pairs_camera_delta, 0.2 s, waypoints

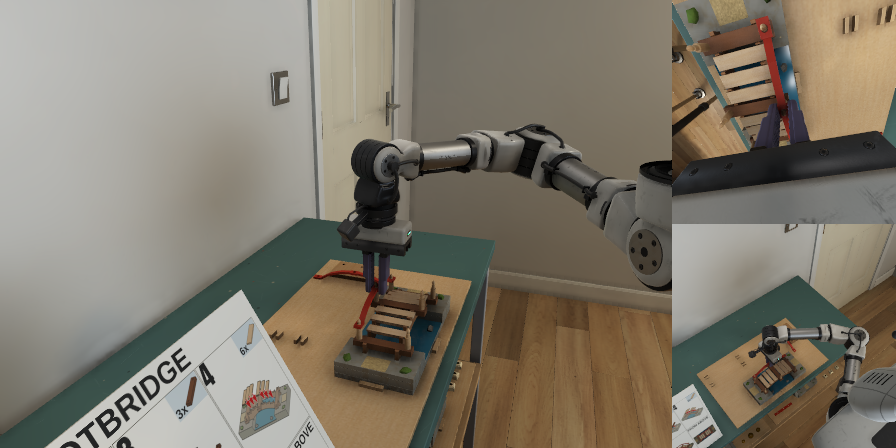R 71 108 906, 3 94 35, -92 -12 37, 13. Base. Camera 529, -3 -94 -35

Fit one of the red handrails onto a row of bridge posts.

position x=+0 y=+0 z=+0 grip=+15
